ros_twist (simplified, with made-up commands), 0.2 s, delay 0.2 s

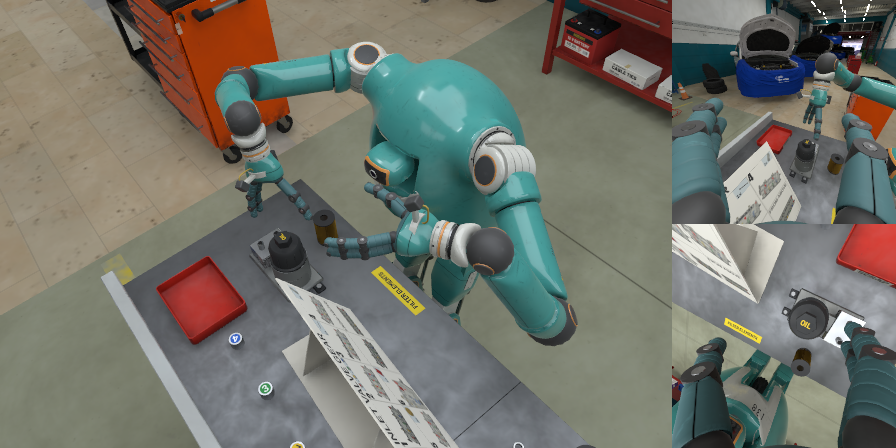R 430 -20 262, 0 30 -96, 48 -84 -26, 126, tips 0 -75 146, 12 74 147, -12 74 147. L 400 257 467, 49 -87 -7, -87 -49 -3, 126, tips 0 75 145, 12 -74 147, -12 -74 147. Base. Camera 716 828 1202, -29 -59 -75, -83 55 -11

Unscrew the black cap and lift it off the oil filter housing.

right_twist: {linear: {x: 0.006, y: -0.001, z: -0.019}, angular: {x: -0.09, y: 0.01, z: 0.00}}
right_gripper: {position: 0.126}
right_thumb: {thumb_x: 0.000, thumb_y: 0.000, thumb_z: 0.000}
right_index: {index_x: 0.000, index_y: 0.000, index_z: 0.000}
right_middle: {middle_x: 0.000, middle_y: 0.000, middle_z: 0.000}
left_twist: {linear: {x: 0.000, y: 0.000, z: 0.000}, angular: {x: 0.00, y: 0.00, z: 0.00}}
left_gripper: {position: 0.126}
left_thumb: {thumb_x: 0.000, thumb_y: 0.000, thumb_z: 0.000}
left_index: {index_x: 0.000, index_y: 0.000, index_z: 0.000}
left_middle: {middle_x: 0.000, middle_y: 0.000, middle_z: 0.000}
cmd_vel: {linear: {x: 0.000, y: 0.000}, angular: {z: 0.00}}
